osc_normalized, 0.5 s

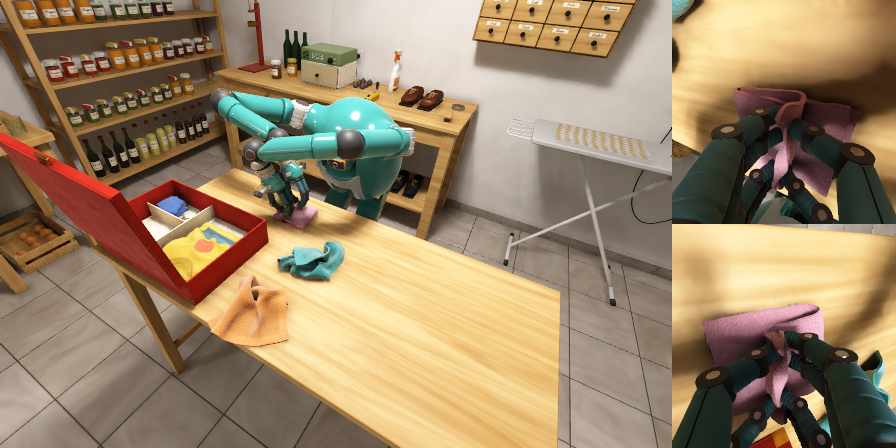R 432 7 41, 8 42 -90, -2 91 42, 0, tips 0 -12 145, 12 5 148, -12 6 147. L 508 0 41, -8 42 -90, -4 -91 -42, 2, tips 0 13 145, 12 -5 149, -12 -5 148. Base. Camera 1201 568 714, -69 -37 -63, -50 86 5

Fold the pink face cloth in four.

[0.002, -0.001, 0.009, 0.000, 0.000, 0.000, 1.00, 0.000, 0.000, 0.000, 0.000, 0.000, 0.000, 0.000, 0.000, 0.000, 0.000, -0.020, 0.030, -0.005, 0.003, -0.002, 1.00, 0.000, 0.000, 0.000, 0.000, 0.000, 0.000, 0.000, 0.000, 0.000, 0.000, 0.000, 0.000]
